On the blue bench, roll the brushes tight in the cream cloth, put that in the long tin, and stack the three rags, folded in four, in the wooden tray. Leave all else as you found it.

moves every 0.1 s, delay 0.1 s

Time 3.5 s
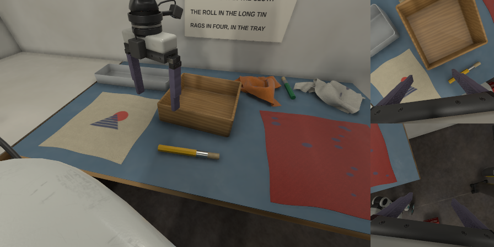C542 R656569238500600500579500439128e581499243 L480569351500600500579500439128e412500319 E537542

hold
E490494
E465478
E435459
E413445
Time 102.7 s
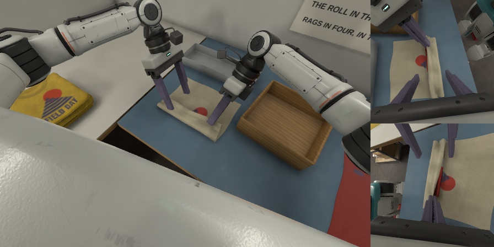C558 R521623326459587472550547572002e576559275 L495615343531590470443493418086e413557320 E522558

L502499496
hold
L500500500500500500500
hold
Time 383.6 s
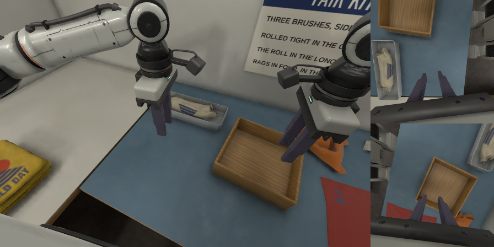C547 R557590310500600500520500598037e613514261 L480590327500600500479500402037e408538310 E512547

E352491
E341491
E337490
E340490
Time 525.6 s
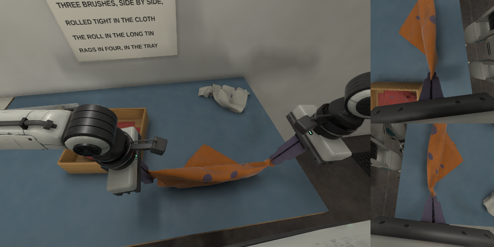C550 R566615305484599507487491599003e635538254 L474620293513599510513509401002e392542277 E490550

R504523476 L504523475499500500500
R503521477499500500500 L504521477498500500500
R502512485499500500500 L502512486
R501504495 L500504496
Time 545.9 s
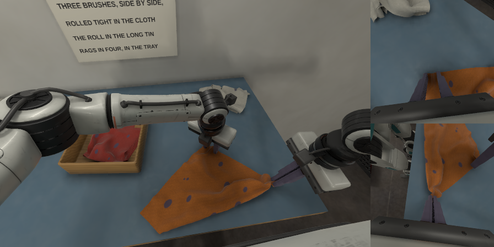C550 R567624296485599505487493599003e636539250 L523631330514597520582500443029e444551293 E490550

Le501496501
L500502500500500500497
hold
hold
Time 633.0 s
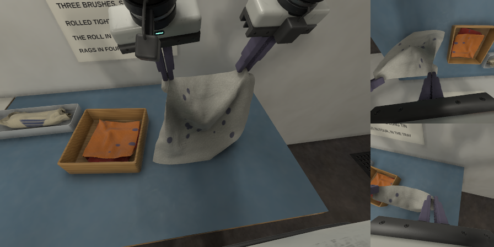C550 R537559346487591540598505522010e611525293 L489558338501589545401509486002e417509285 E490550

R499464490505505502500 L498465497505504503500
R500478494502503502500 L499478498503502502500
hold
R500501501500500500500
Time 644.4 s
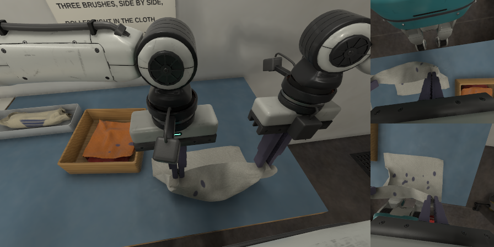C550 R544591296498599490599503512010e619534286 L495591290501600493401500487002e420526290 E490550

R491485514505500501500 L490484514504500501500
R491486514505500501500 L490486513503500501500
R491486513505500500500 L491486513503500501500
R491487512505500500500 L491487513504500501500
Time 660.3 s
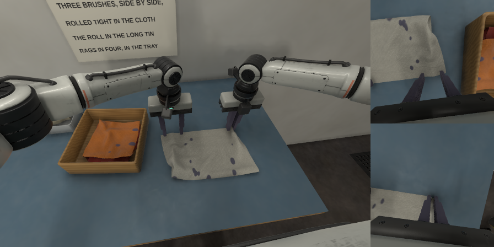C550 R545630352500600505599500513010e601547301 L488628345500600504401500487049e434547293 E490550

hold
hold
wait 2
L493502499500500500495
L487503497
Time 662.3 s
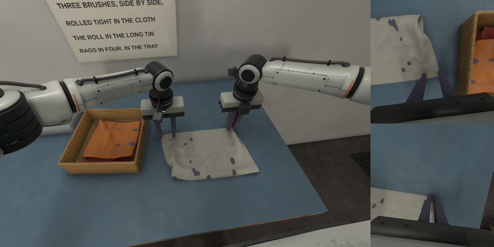C550 R545631352500600505599500513010e601547301 L483631345500600503401500487036e429549292 E490550

L504502500500500500496
L504502500
L504502500500500500496
L504502500
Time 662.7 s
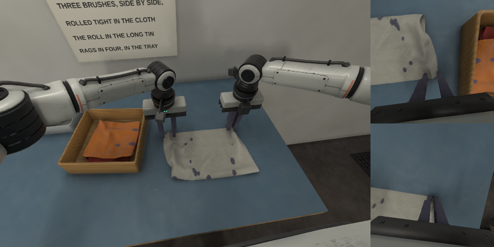C550 R545631352500600505599500513010e601547301 L484631345500600503401500487026e430549293 E490550

L504502500500500500496
L504502500
L504502500500500500496
hold
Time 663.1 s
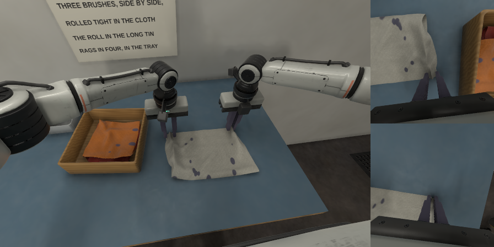C550 R545631352500600505599500513010e601547301 L486631345499600503401500487018e432549293 E490550

L501502499500500500496
L501502499
L501502499500500500496
hold
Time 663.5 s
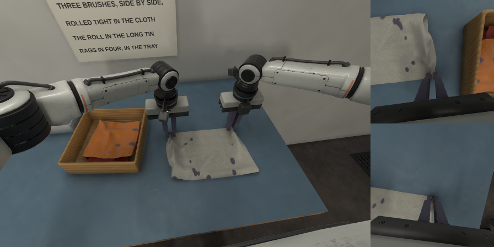C550 R545631352500600505599500513010e601547301 L486631345499600503401500487010e432549293 E490550

L500502499500500500497
hold
L500502500500500500497
hold
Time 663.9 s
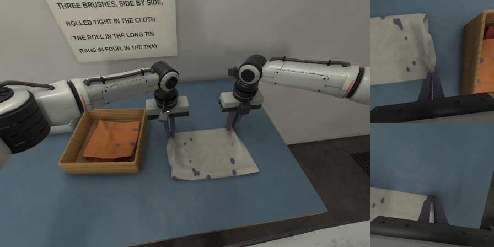C550 R545631352499600505599500513010e601547301 L486631345499600504401500487002e432549293 E490550

hold
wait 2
R500497500501500500500 L500498499501500500505
R499493500502500500500 L500494499502500500500
R499489500502500501500 L500488500503500500500
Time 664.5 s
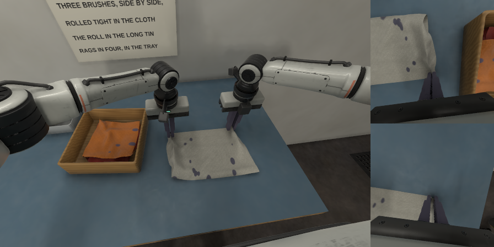C550 R545629352499600507599500513010e602546301 L486630345499600505401500487002e431548293 E490550

R499486500502500501500 L500484500503500500500
R499484499503500500500 L500482499503500501500e493486500
R500483499503500500500 L500482499503500501500e494485500
R500481499503500500500 L500479499503500500500
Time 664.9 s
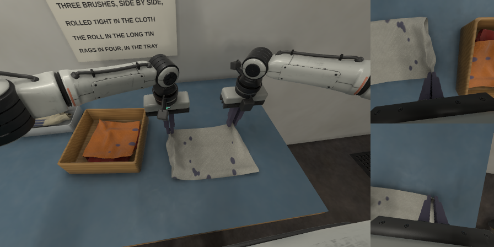C550 R544623352499599510599500513010e604545300 L486624344499599510401500487002e428545293 E490550

R499479499503500501500 L501477499503500500500
R499475498504500501500 L500474498504500501500
R500471496504500501500 L500471497505500501500
R499466494504500501500 L500466495505500501500
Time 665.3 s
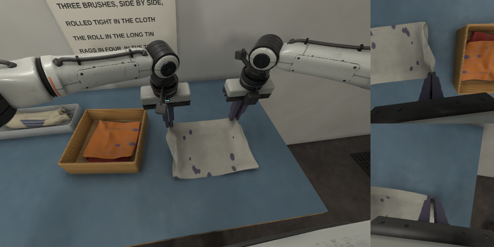C550 R544613351498599516599500513010e607541298 L486613344498599516401500487002e425539292 E490550

R499462494505500501500 L500461493505500501500
R499460493505500501500 L500459493505500501500e493473496
R499459493505500501500e509484492 L500459494505500501500
R500460495505500501500e506485494 L499460495504500501500
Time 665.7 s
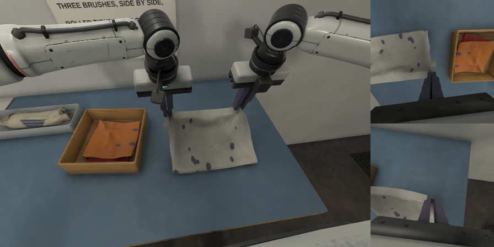C550 R544595348496597524599501513010e611536295 L486595341497597525401500487002e421528291 E490550

R500462497504500501500e503487496 L499462496503500500500
R499466499503500501500e502487497 L499466498503500500500
R499469500503499501500 L499469500503500501500
R499470500502499501500 L499470500503500501500
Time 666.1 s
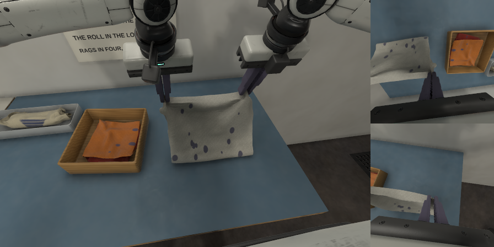C550 R543579347494595531599502513010e613530292 L486579340496595530401500487002e420519289 E490550

R499471500502500501500 L500471500503500500500
R499472500502500500500 L499471501503500500500
R499472500503500500500 L499472501
R499473500502500501500 L499474500502500501500
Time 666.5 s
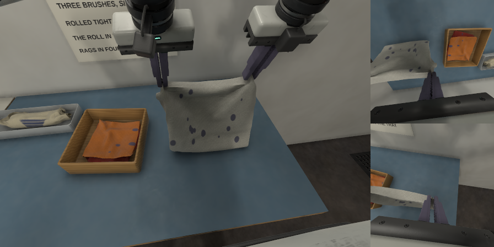C550 R543566347493594534599502514010e612525292 L485566340496594534401500487002e420513287 E490550

R499474501502500501500 L500475500502500501500
R499476501 L500476501502500500500
R500479501501500500500 L499478501
R500487501 L499487501
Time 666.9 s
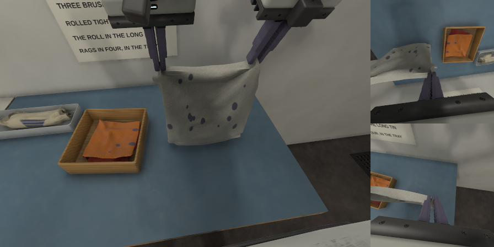C550 R543555347492593536599503514010e611521293 L485554340495593537401500487002e421508286 E490550

hold
hold
hold
hold
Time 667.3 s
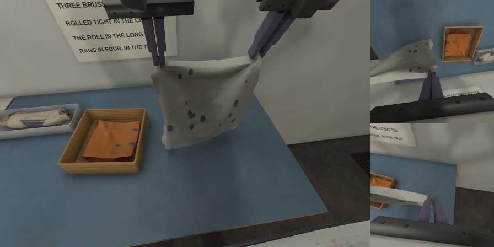C550 R543552348492593537599503514010e610520293 L485552340495593537401500487002e421507285 E490550

hold
hold
hold
hold
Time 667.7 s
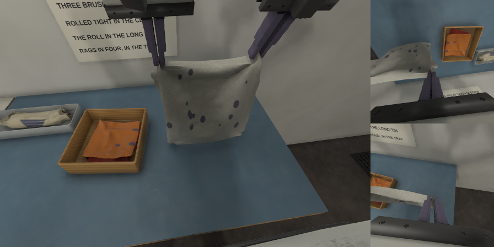C550 R543553348492593537599503514010e610520293 L485552340495593537401500487002e421507285 E490550

hold
hold
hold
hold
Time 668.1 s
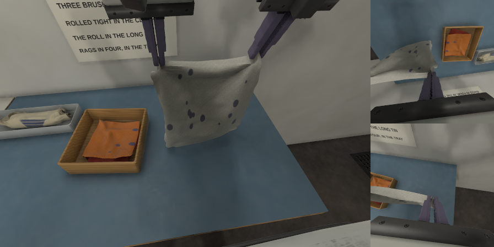C550 R543553348492593537599503514010e610520293 L485552340495593537401500487002e421507285 E490550

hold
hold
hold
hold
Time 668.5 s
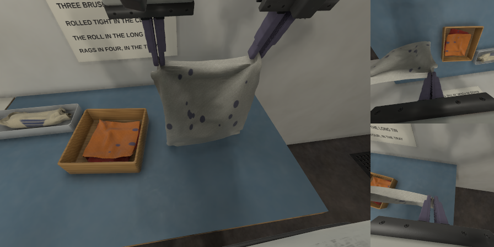C550 R543553348492593537599503514010e610520293 L485552340495593537401500487002e421507285 E490550

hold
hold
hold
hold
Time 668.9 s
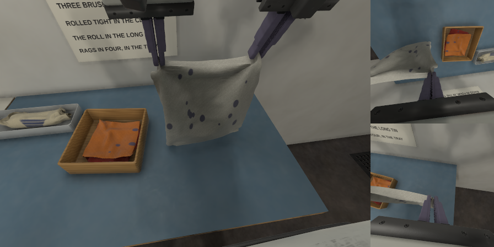C550 R543553348492593537599503514010e610520293 L485552340495593537401500487002e421507285 E490550

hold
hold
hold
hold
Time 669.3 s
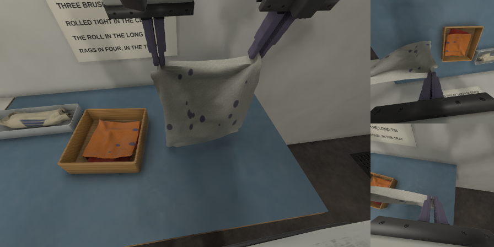C550 R543553348492593537599503514010e610520293 L485552340495593537401500487002e421507285 E490550

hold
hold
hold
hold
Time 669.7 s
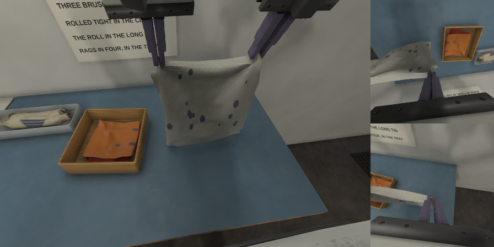C550 R543553348492593537599503514010e610520293 L485552340495593537401500487002e421507285 E490550

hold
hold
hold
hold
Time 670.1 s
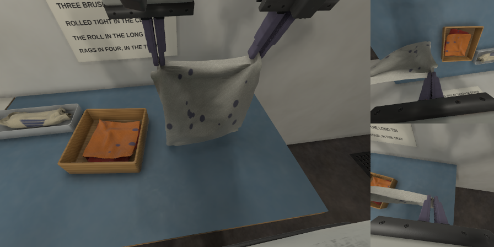C550 R543553348492593537599503514010e610520293 L485552340495593537401500487002e421507285 E490550

R501498487498500500500 L501497487498500500500e498494497
R502495475495500499500 L503495475495500499500e497492495
R502494470494500498500e502493496 L502494470494500499500
R501495471494500498500e502492496 L501496471494500499500
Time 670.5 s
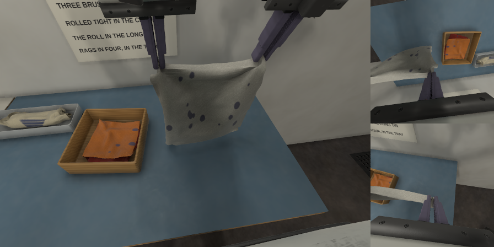C550 R543551341493594533599503514010e611519292 L486551333496594533401500487002e421504284 E490550

R501497472494500499500 L500497472494500499500
R500498471494500499500 L500497471494500500500
R499498471494500499500e501491495 L500498471494500500500
R499498472494500499500e501488494 L499499471494500499500e493493493
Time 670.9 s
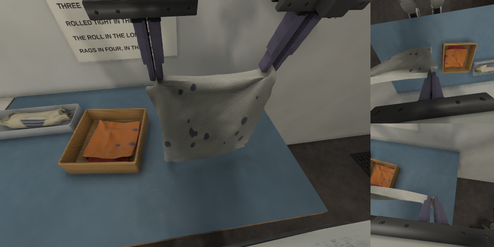C550 R543550326495597523599502513010e612516289 L486549319497597524401500487002e418503282 E490550

R497499470494500499500e500491496 L496500470494500499500e490488490
R495501468494500499500e498493499 L495500468493500499500e489492491
R492502466493500499500 L493501466493500499500
R490502465493500499500 L491502465493500499500
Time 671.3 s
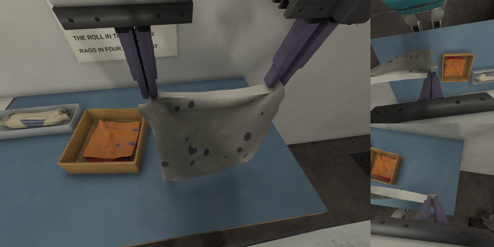C550 R541550314496599516599502513010e612513288 L484549306498599516401500487002e414500279 E490550

R490502466493500499500 L490502466493500499500
R491502470494500499500 L490502470494500499500
R493503478496500500500 L493503478495500500500
R495504486497500500500 L495504486
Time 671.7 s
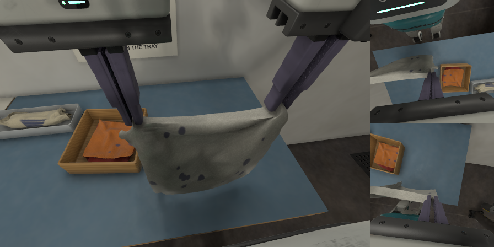C550 R537551300498600507599501513010e609510290 L479550292500600507401501487002e408501277 E490550

R497506496 L498506496
R499509504 L499509504
R500512510 L500513509e499505502
R501515513 L500515513e499505502
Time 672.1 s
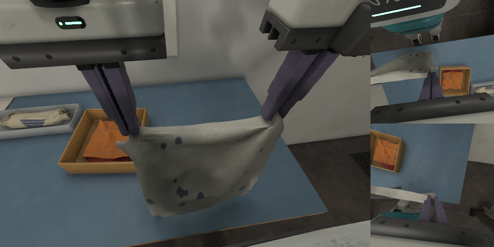C550 R536554299498600505599502513010e608511291 L478554291499600505401500487002e407503277 E490550

R501516514501500500500 L501515515501500500500
R500516514 L501516514502500500500
R501515514502500501500 L502516514
R503515514502500501500 L503515514502500500500
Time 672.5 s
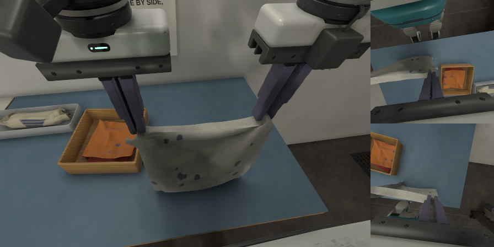C550 R536561305498600506599502513010e609515292 L479561297499600507401500487002e407506279 E490550

R505515514502500500500 L505515514502500500500
R507515515502500500500 L507515515502500500500
R508516515503500500500e509507494 L508516515503500500500
R509516516503500500500 L509515516503500500500
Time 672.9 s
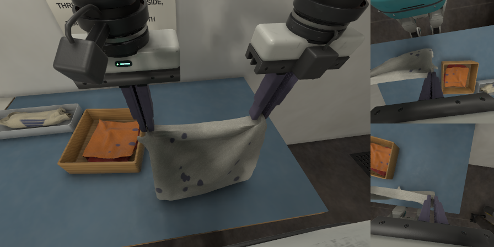C550 R539569312497599510599502513010e613520290 L482569305498600510401500487002e410510282 E490550

R510515516503500500500 L509515516503500500500
R510515517503500501500 L510516517503500500500
R510516517503500501500 L511516517503500500500
R511516517503500500500 L510516518503500500500
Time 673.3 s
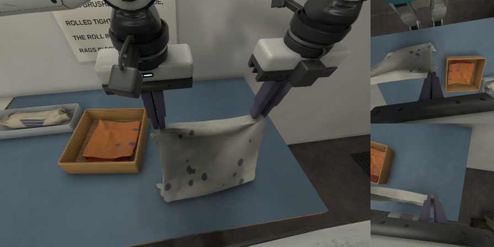C550 R543575319496599513599502513010e615523288 L486575311498599513401500487002e413512285 E490550

R511516518503500500500 L511516518503500500500
R511516519503500500500 L511516519503500500500
R513516520503500500500 L513517520503500500500
R513517520503500501500 L514517520503500500500
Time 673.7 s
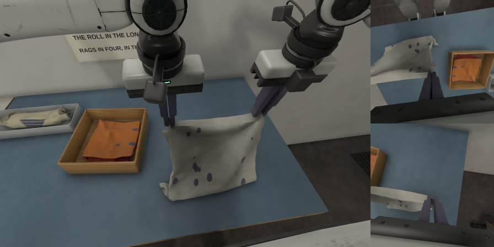C550 R548582327496598517599501513010e619527286 L491582320498598517401500487002e419516288 E490550

R514517520503500501500 L514516521503500500500
R515515521503500500500 L514516521504500500500
R515513521503500500500 L514514520504500500500
R514511520503500501500 L514511520503500500500
